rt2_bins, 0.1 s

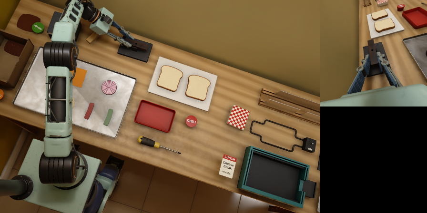R 657 -27 70, 0 -78 -62, -100 -1 0, 25. Base. Camera 42 -223 1327, 27 -3 -96, 29 -95 11

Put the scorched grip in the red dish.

0 128 128 132 128 128 128 255 128 128 128
